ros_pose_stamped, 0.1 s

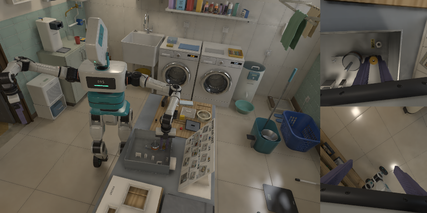R 450 -409 269, 0 0 -100, -82 -58 0, 128. L 444 469 35, 0 0 -100, 1 100 0, 24. Base. Camera 1364 372 1105, -79 4 -61, 0 100 7
right_pose: {position: {x: 0.4496, y: -0.4095, z: 0.2693}, orientation: {x: 0.888, y: -0.459, z: 0.002, w: 0.002}}
right_gripper: {position: 0.1280}
left_pose: {position: {x: 0.4441, y: 0.4687, z: 0.0352}, orientation: {x: -0.004, y: -1.000, z: 0.000, w: 0.001}}
left_gripper: {position: 0.0243}
base: {forward: 0.0000, left: 0.0000, turn_left: 0.000}

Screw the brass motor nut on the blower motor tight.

left_pose: {position: {x: 0.4441, y: 0.4689, z: 0.0352}, orientation: {x: -0.003, y: -1.000, z: 0.000, w: 0.001}}
left_gripper: {position: 0.0393}
